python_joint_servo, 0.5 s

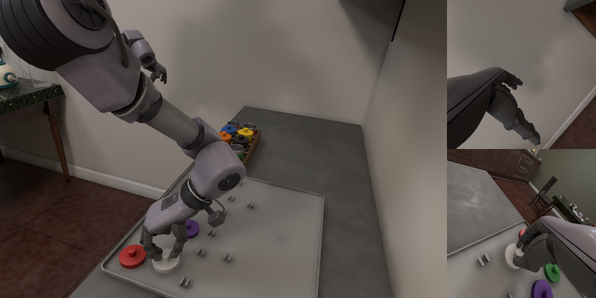R joints -42 33 91 56 -79 -150, -22 -424 34, 0 0 -100, -77 64 0, 17, tips 15 32 125, 22 64 125, 5 63 126, -11 40 66, -27 38 59. L joints -5 12 95 152 55 -158, 454 349 131, 1 46 -89, -96 -25 -14, 96, tips 15 12 123, 26 -105 124, 5 -106 125, -16 -106 122, -40 -102 103. Torso joints 702. Base. Camera -246 -785 503, 64 61 -47, 71 -70 5
right.servo_j([-0.740, 0.575, 1.594, 0.980, -1.387, -2.620])
right.gripper.move(0.017)
right.move_thumb(0.015, 0.032, 0.125)
right.move_index(0.022, 0.064, 0.125)
right.move_middle(0.005, 0.063, 0.126)
right.move_ring(-0.011, 0.040, 0.066)
right.move_little(-0.027, 0.038, 0.059)
left.servo_j([-0.089, 0.208, 1.662, 2.649, 0.961, -2.759])
left.gripper.move(0.096)
left.move_thumb(0.015, 0.012, 0.123)
left.move_index(0.026, -0.105, 0.124)
left.move_middle(0.005, -0.106, 0.125)
left.move_ring(-0.016, -0.106, 0.122)
left.move_little(-0.040, -0.102, 0.103)
torso.move(0.702)
base.move(0.000, 0.000, 0.000)

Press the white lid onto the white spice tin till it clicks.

right.servo_j([-0.723, 0.560, 1.569, 0.966, -1.387, -2.634])
right.gripper.move(0.000)
right.move_thumb(0.016, 0.051, 0.119)
right.move_index(0.021, 0.054, 0.123)
right.move_middle(0.005, 0.052, 0.122)
right.move_ring(-0.011, 0.040, 0.064)
right.move_little(-0.027, 0.038, 0.057)
left.servo_j([-0.089, 0.209, 1.662, 2.650, 0.962, -2.759])
